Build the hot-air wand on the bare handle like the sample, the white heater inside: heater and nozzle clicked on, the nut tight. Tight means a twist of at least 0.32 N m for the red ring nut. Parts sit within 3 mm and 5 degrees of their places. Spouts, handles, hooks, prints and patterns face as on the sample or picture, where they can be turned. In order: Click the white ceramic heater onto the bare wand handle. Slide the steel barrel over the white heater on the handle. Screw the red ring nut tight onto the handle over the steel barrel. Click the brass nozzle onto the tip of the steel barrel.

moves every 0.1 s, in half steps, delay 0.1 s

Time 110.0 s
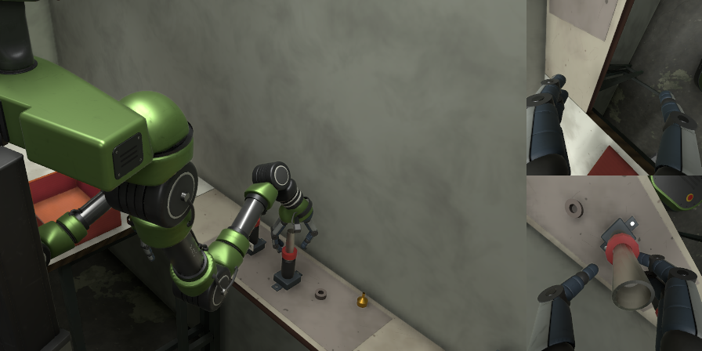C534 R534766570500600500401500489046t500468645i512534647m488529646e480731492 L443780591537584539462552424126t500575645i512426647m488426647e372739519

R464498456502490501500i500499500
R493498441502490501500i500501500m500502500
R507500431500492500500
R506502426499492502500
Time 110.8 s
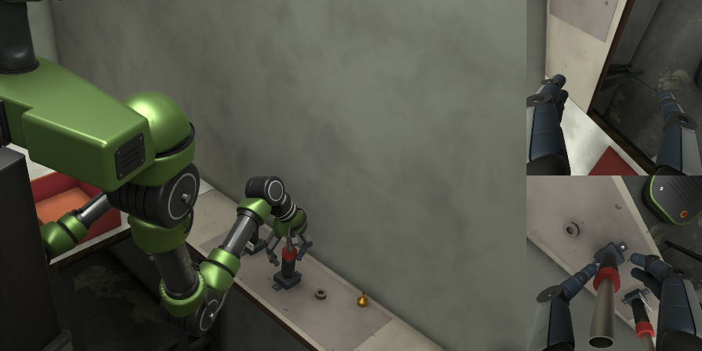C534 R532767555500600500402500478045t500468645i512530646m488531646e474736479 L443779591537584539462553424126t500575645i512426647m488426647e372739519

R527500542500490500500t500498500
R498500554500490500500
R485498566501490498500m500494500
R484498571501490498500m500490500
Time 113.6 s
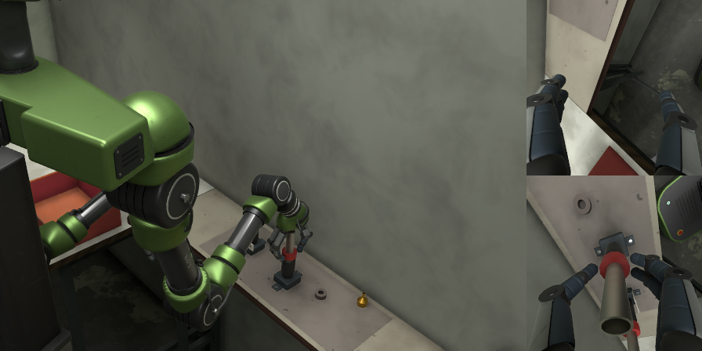C534 R533767563500600500412500452044t500469646i512530646m488530647e476735482 L443779591537584539462552424126t500575645i512426647m488426647e372739519

R498498499500506500500t500500501i500496500m500495500
R498500499500512500500t500499500i500496500m500495500
R497500497500520500500t500501500i500500501m500499500
R498500499500532500500t500515496i500492498m500492498
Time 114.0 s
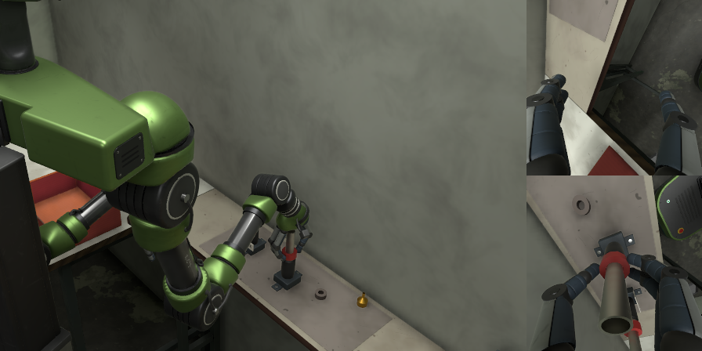C534 R533767563499600500411500455037t500472646i512525647m488525647e476735482 L443779591537584539462552424126t500575645i512426647m488426647e372739519

R500498497500542500500t500527490i500483494m500483494
R500498497500548500500t500534483i500475490m500476490
R498498499498550499500t500532485
R497496497498550499500t500532485i500475490m500475490
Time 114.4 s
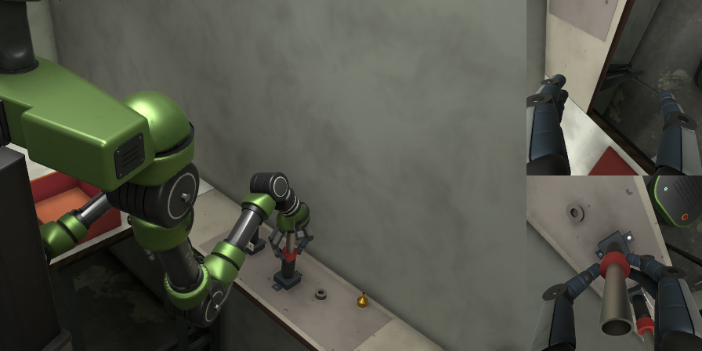C534 R533767563499600500403499474032t500475645i512524646m488523646e477735484 L443780591537584539462552424126t500575645i512426647m488426647e372739519

R497496497498550499500m500475491
R497496497501550498500
R497496497501552498500
R497496497500552500500
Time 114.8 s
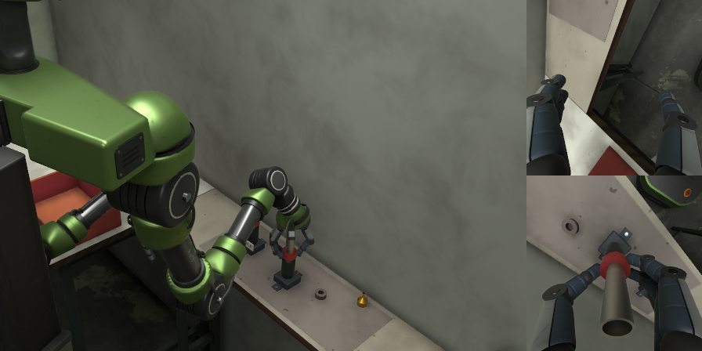C534 R533767563499600500400499503031t500475645i512524646m488523646e478733488 L443779591537584539462552424126t500575645i512426647m488426647e372739519

R497496497498552499500
R497496497498550499500
R497496497498550499500
R497496497500550500500
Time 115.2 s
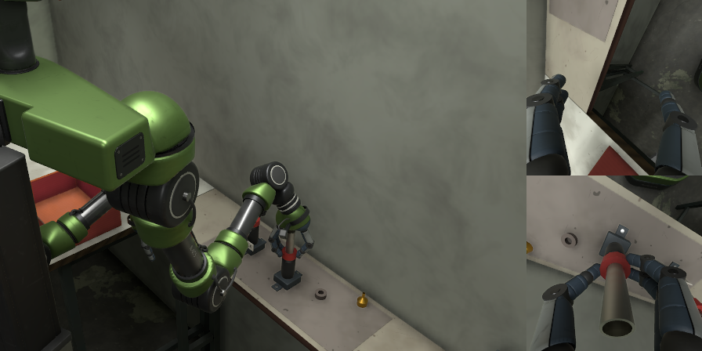C534 R533767562500600500405500532031t500476645i512524646m488524646e479732492 L443779591537584539462552424126t500575645i512426647m488426647e372739519

R497496497500548500500
R497496497500534500500
hold
hold
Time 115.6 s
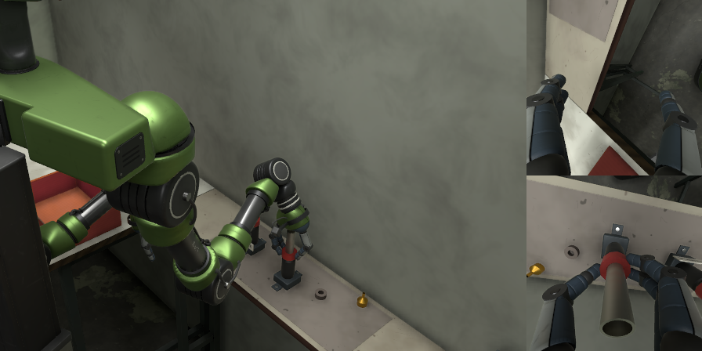C534 R533767562500600501417499555031t500476645i512524646m488524646e481730496 L443779591537584539462552424126t500575645i512426647m488426647e372739519

hold
hold
Rt500516494i500487496m500487496
R496496499498496499500t500499500i500499500m500499500
R496496499498490499500t500499500i500501500m500501500
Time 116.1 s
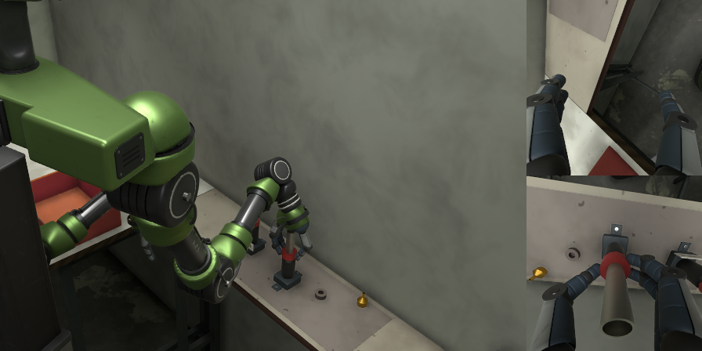C534 R533767562500600501418499558032t500475645i512524646m488524646e481729496 L443779591537584539462552424126t500575645i512426647m488426647e372739519

R498498499500476500500t500498500i500503500m500503500
R498498499500446500500t500498500i500504500m500504500
R498498499500416500500t500497500i500505500m500506500
R498498499500394500500t500496500
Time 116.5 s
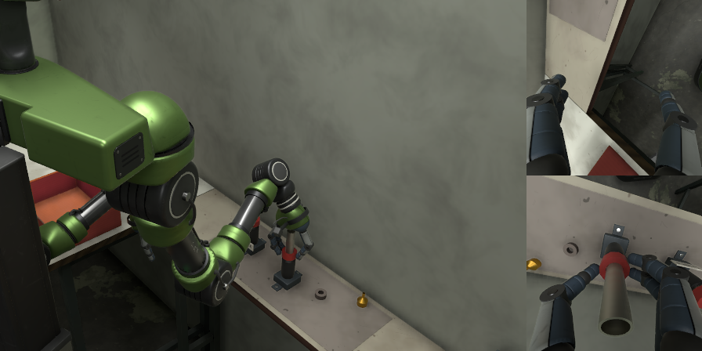C534 R533767562499600500409500542039t500471645i512528646m488527646e481730495 L443779591537584539462552424126t500575645i512426647m488426647e372739519

R498498499501384498500t500496500m500503500
R500498497501380498500t500498500
R501498498501386498500
R501498498501418498500
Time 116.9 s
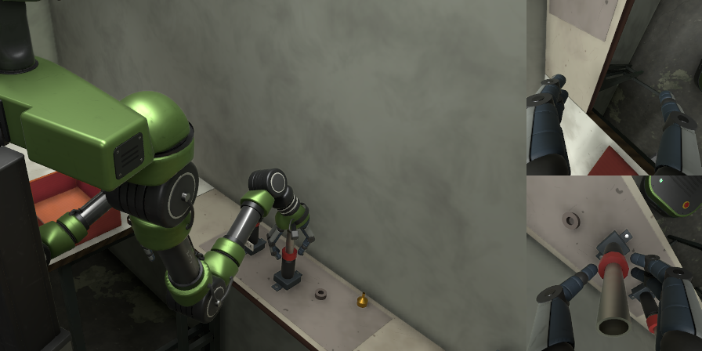C534 R532767563499600499402499478046t500467645i512530646m488531646e477734486 L443779591537584539462552424126t500575645i512426647m488426647e372739519

hold
hold
hold
hold
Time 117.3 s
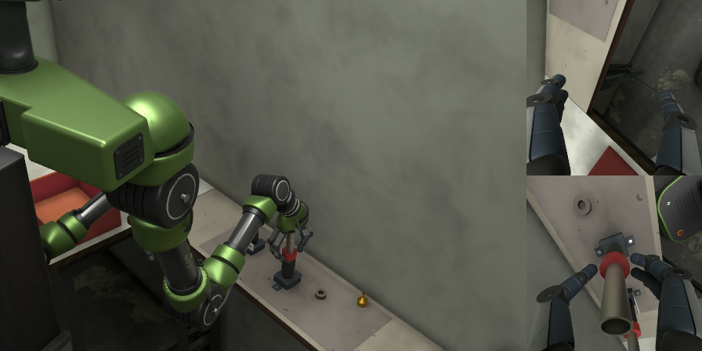C534 R533767563500600500412500452046t500467645i512531646m488531646e476735482 L443779591537584539462552424126t500575645i512426647m488426647e372739519

hold
Rt500504500i500495500m500495500
hold
Rt500504500i500495500m500495500
R498498499t500504500i500495500m500495500
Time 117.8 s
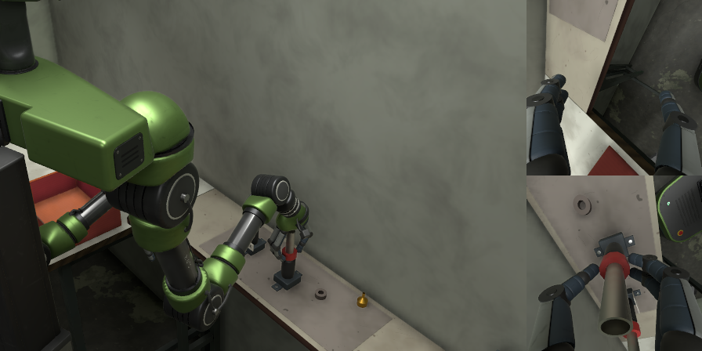C534 R533767563500600500412500452039t500470645i512527646m488527646e476735482 L443779591537584539462552424126t500575645i512426647m488426647e372739519

Rt500504500i500495500m500495500
Rt500499500i500500501m500499500
Rt500511497i500492498m500492498
Rt500523492i500482494m500482494
Rt500532486i500475490m500475491
hold
R498498499501508498500t500530486i500474490m500475490
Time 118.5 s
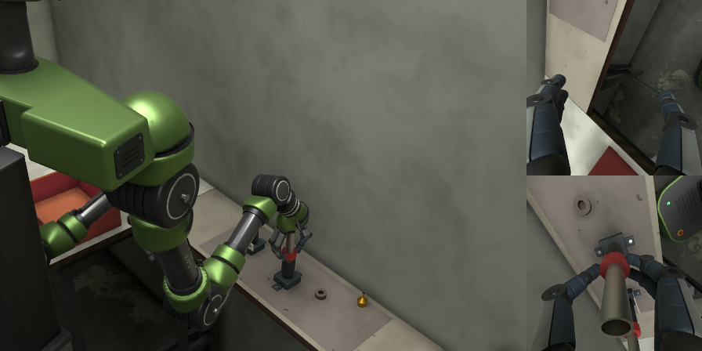C534 R533767563500600500412500452032t500475644i512523646m488524646e476735482 L443780591537584539462552424126t500575645i512426647m488426647e372739519

R497498497501522498500t500530487
R497498497500536500500
R498498499500544500500
R498498499500548500500
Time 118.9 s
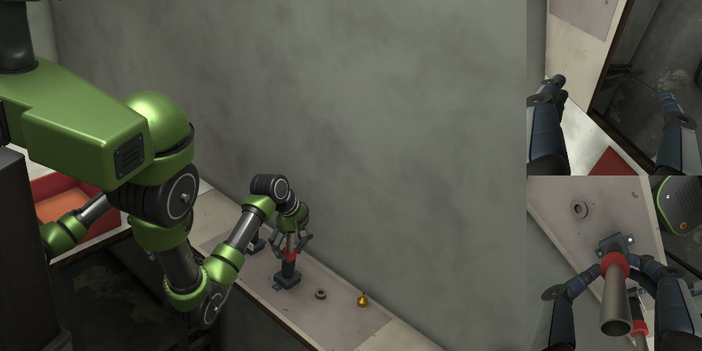C534 R533767563500600500407500464031t500475644i512523646m488523646e476735483 L443779591537584539462552424126t500575645i512426647m488426647e372739519

R498496499501548498500
R498496499501550498500
R498498499500550500500
R498498499500550500500
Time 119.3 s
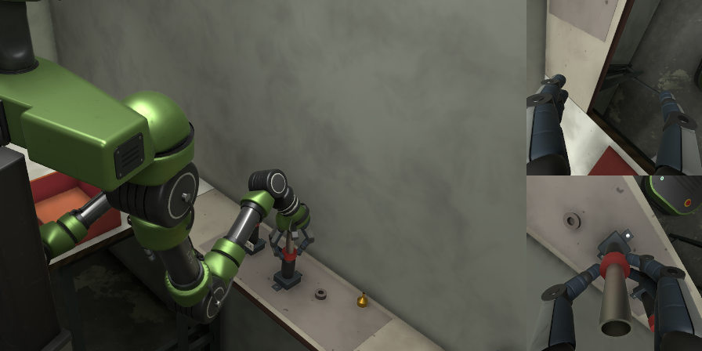C534 R533767563500600500400500491031t500475644i512523646m488523646e477734486 L443779591537584539462552424126t500575645i512426647m488426647e372739519

R498498499500548500500
R497498497498548499500
R497496497498548499500
R497496497498548499500
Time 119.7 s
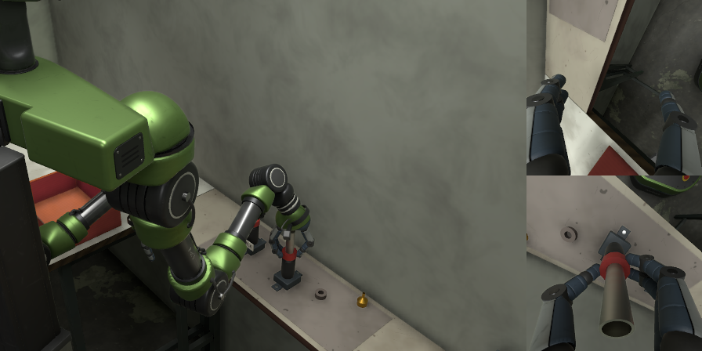C534 R533767562500600500402500519031t500475644i512523646m488523646e479733490 L443779591537584539462552424126t500575645i512426647m488426647e372739519

R498498499500548500500
R498498499500548500500
R497496497500548500500
R497496497498540499500
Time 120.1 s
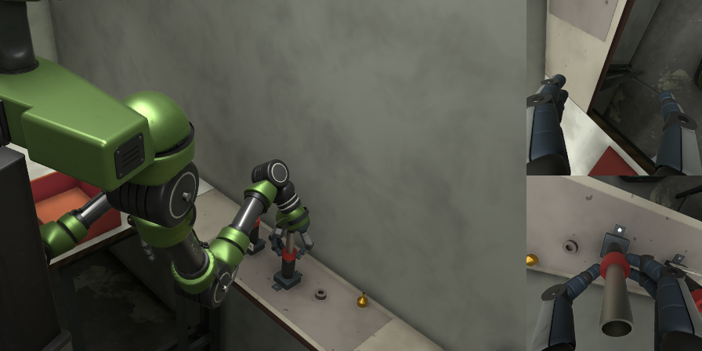C534 R533767562500600500411499545031t500475644i512523646m488524646e480731494 L443779591537584539462552424126t500575645i512426647m488426647e372739519

R498496499498526499500
hold
hold
hold
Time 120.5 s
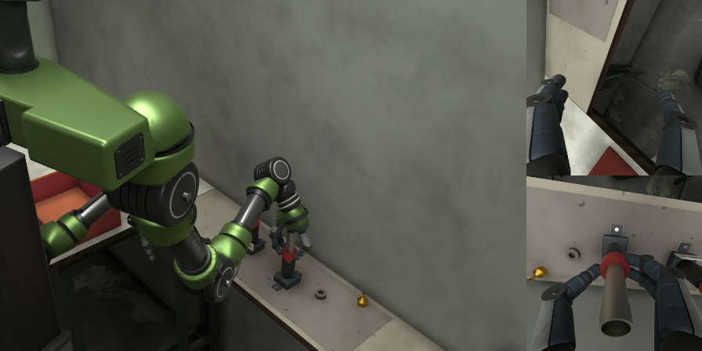C534 R533767562500600500418500558031t500475644i512523646m488523646e481729496 L443779591537584539462552424126t500575645i512426647m488426647e372739519

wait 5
R498496499500498500500t500516495i500486496m500487496
R498496499500496500500t500499500i500499500m500499500
R498496499500490500500t500499500i500501500m500501500
R498496499501478498500t500498500i500503500m500503500
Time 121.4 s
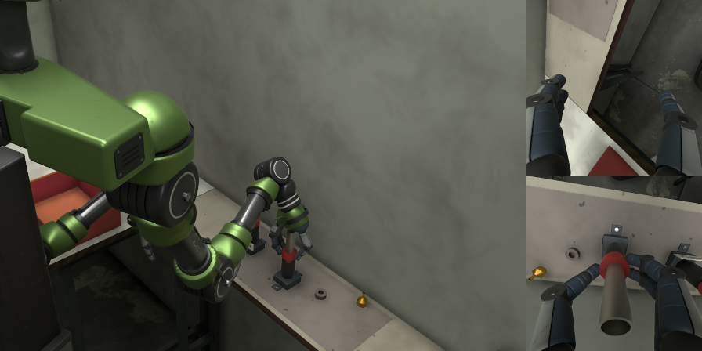C534 R533767562500600500418500557034t500473645i512524647m488525646e481729496 L443779591537584539462552424126t500575645i512426647m488426647e372739519

R498496499501448498500t500497500i500503500m500503500
R498498499500416500500i500503500m500503500
R497498497500394500500t500498500
R498498499501384498500
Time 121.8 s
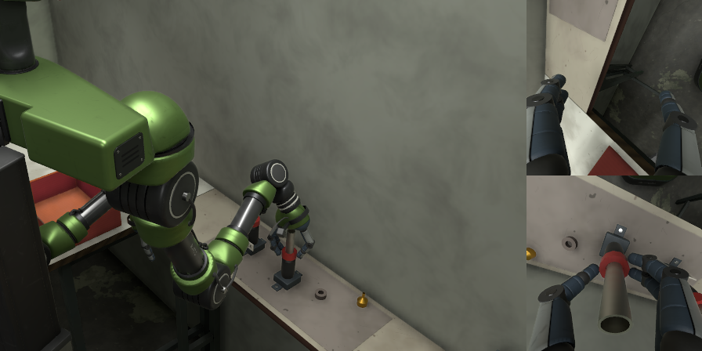C534 R533767563499600500404499528041t500470645i512528647m488528647e480731493 L443779591537584539462552424126t500575645i512426647m488426647e372739519

R500498497501380498500i500503500m500502500
R500498497501386498500m500502500
R501498498501418498500t500499501m500502500
hold
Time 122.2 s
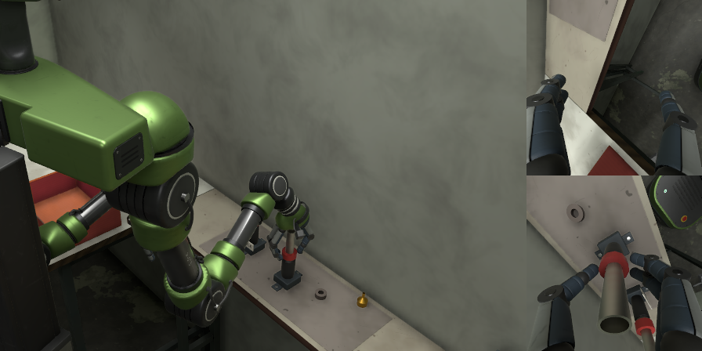C534 R533767562499600499407499463044t500469645i512530647m488530647e477735484 L443779591537584539462552424126t500575645i512426647m488426647e372739519

hold
hold
hold
hold
hold
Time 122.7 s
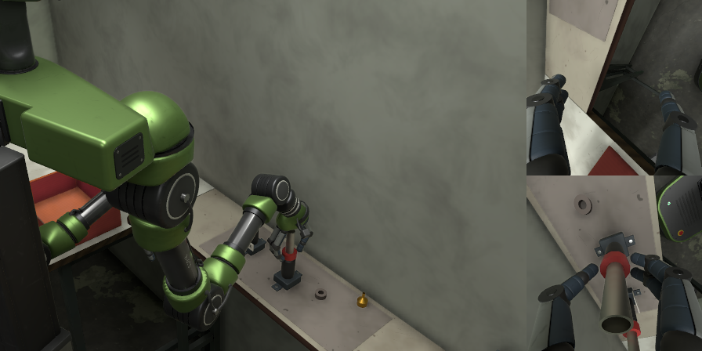C534 R533767563500600500412500452045t500468646i512531647m488530647e476735482 L443779591537584539462552424126t500575645i512426647m488426647e372739519

hold
R497500497
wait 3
Rt500504500i500495500m500496500
Rt500505500m500495500
Rt500505500i500494500m500495500
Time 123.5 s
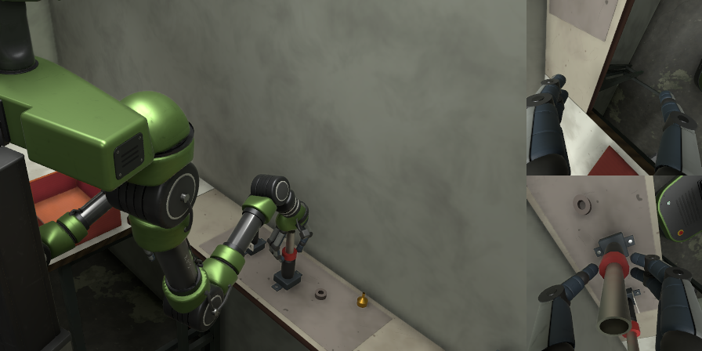C534 R533767563500600500412500452044t500469646i512530647m488530647e476735482 L443779591537584539462552424126t500575645i512426647m488426647e372739519

Rt500501500i500494500m500495500
Ri500494500m500495500
Rt500502500i500499500m500499500
Rt500514496i500491497m500491498
Rt500527490i500482493m500483494
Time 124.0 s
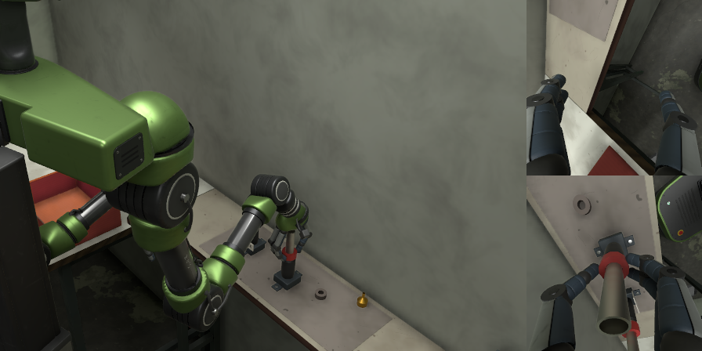C534 R533767562500600500412500452036t500472646i512524647m488525647e476735482 L443779591537584539462552424126t500575645i512426647m488426647e372739519

R500500497500502500500t500534484i500475490m500476490
R500498497500514500500t500532485
R498498499500530500500i500475490m500475491
R497498497500542500500
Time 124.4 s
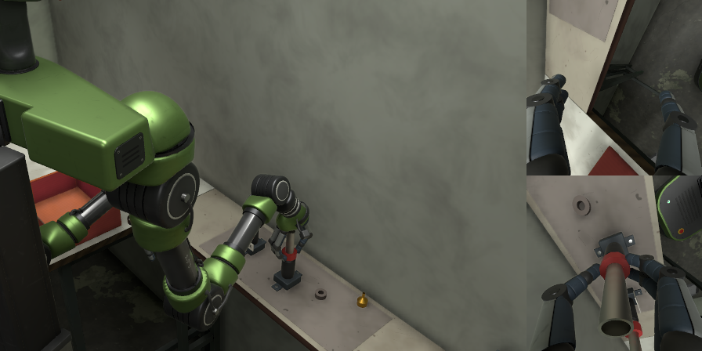C534 R533767563500600500410500456031t500475644i512523646m488524646e476735482 L443779591537584539462552424126t500575645i512426647m488426647e372739519

R497498497501548498500
R497498497501548498500
R497498497501548498500
R497498497500548500500
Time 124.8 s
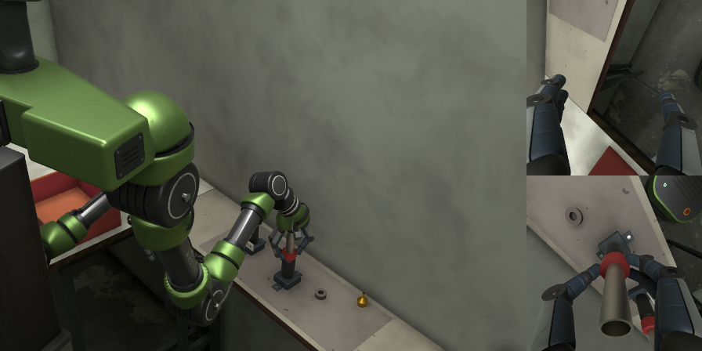C534 R533767563500600500402500481031t500475644i512523646m488524646e477734484 L443779591537584539462552424126t500575645i512426647m488426647e372739519

R497498497500550500500
R498498499500550500500
R498498499498550499500
R497498497498550499500
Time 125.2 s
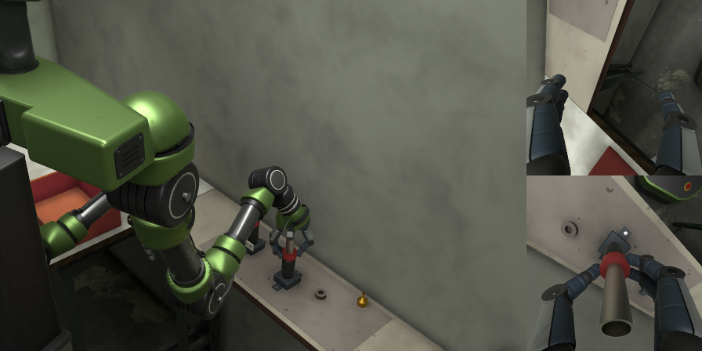C534 R533767562500600501400500508031t500475644i512523646m488524646e478733488 L443779591537584539462552424126t500575645i512426647m488426647e372739519

R497498497498550499500
R498498499500550500500
R498498499500548500500
R498498499500540500500
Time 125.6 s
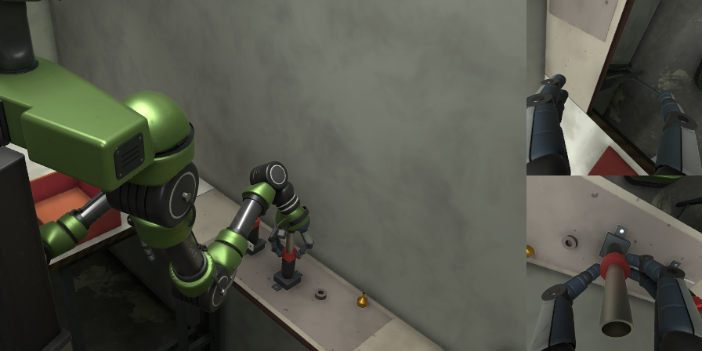C534 R533767562500600500406500535031t500475644i512523646m488524646e479732492 L443779591537584539462552424126t500575645i512426647m488426647e372739519

R498498499500530500500
R499498502500524500500m500473489
R498498499500492500500
hold
